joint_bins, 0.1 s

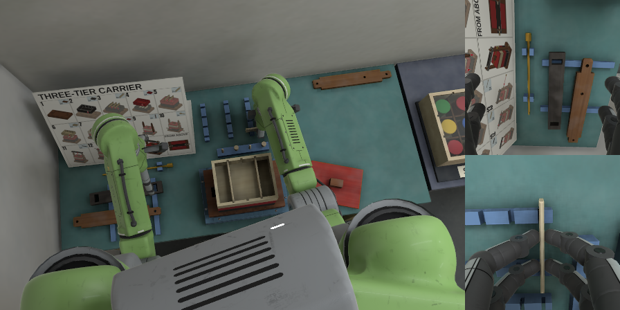R joints -7 -2 32 62 37 -112 -136, 493 -145 37, 0 0 -100, -100 1 0, 2, tips 18 -9 147, 18 9 147, -18 9 147, -18 -10 147. L joints 2 -34 62 86 60 -148 58, 391 210 173, 0 0 -100, -100 0 0, 126, tips 18 74 147, 18 -74 147, -18 -74 147, -18 74 147. Torso joints 825. Base. Camera 94 4 1235, 26 -3 -96, -15 -99 -1

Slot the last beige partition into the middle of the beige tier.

128 127 130 129 129 126 129 1 128 128 128 128 128 128 128 128 128 128 128 128 128 128 128 128 128 128 128 255 128 128 128 128 128 128 128 128 128 128 128 128 128 128 128 128
